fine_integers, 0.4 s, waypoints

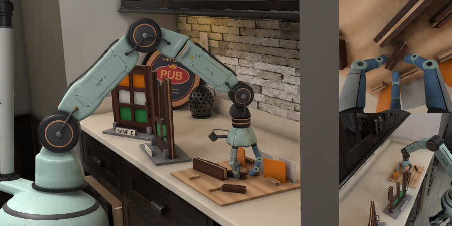R 392 -365 30, 0 1 -100, 100 3 0, 43, tips 0 -29 147, 26 15 147, -25 15 147. Base. Camera -1045 -1320 615, 74 64 -22, 65 -76 -5
39197,-36498,2958,-21805,-22506,-18,4284,0,-2931,14669,2567,1470,14651,-2543,1470,14677,0,0,0

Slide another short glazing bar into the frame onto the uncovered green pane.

39230,-36471,2324,-21821,-22530,-20,4049,0,-2636,14668,2318,1325,14647,-2273,1310,14657,1,77,3
